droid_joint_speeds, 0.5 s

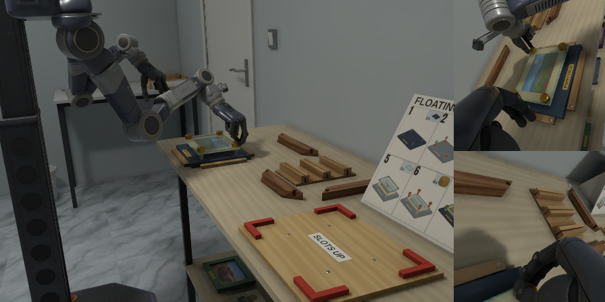R joints -16 34 -17 73 -28 -98 76, 553 -93 62, 1 0 -100, 64 -77 1, 0, tips 26 47 119, 24 56 124, 6 65 126, -10 42 56, -22 41 51. L joints 88 41 -77 133 67 -93 -16, 338 198 191, -1 -1 -100, -69 72 0, 52, tips 15 -13 125, 23 -80 125, 6 -81 125, -10 -40 66, -21 -40 59. Torso joints 634. Base. Camera 46 -1469 463, 31 91 -28, 94 -34 -5

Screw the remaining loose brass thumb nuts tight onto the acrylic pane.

[0.30, -0.27, -0.08, 0.38, 0.31, 0.53, -1.03, 0.64, -0.013, -0.072, 0.017, 0.004, 0.038, 0.010, 0.001, 0.036, 0.010, 0.000, -0.001, 0.016, 0.001, -0.003, 0.012, -0.02, 0.01, 0.01, -0.03, 0.00, 0.01, 0.00, 0.45, 0.000, 0.000, 0.000, 0.000, 0.000, 0.000, 0.000, 0.000, 0.000, 0.000, 0.000, 0.000, 0.000, 0.000, 0.000, 0.000, -0.001, 0.000, -0.002]
